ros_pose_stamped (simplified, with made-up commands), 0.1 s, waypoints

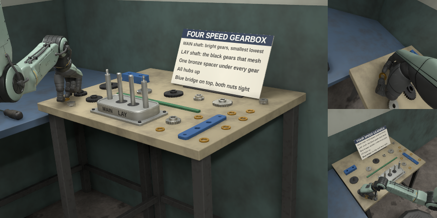R 483 305 1, -6 11 -99, 86 51 0, 10, tips 23 35 129, 24 75 131, 8 53 77, -13 50 69. Base. Camera -426 -1104 494, 67 67 -32, 69 -72 -6
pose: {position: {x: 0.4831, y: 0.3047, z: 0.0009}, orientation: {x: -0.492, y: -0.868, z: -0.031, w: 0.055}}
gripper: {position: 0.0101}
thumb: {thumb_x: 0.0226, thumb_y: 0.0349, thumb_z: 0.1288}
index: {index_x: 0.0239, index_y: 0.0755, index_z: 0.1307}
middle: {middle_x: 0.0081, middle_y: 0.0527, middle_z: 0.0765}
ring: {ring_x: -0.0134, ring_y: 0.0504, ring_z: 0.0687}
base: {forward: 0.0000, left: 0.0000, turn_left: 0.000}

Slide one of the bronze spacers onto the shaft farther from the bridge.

pose: {position: {x: 0.4849, y: 0.2906, z: 0.0280}, orientation: {x: -0.492, y: -0.868, z: -0.031, w: 0.055}}
gripper: {position: 0.0000}
thumb: {thumb_x: 0.0230, thumb_y: 0.0382, thumb_z: 0.1274}
index: {index_x: 0.0246, index_y: 0.0712, index_z: 0.1293}
middle: {middle_x: 0.0081, middle_y: 0.0531, middle_z: 0.0760}
ring: {ring_x: -0.0134, ring_y: 0.0507, ring_z: 0.0680}
base: {forward: 0.0002, left: 0.0000, turn_left: 0.000}
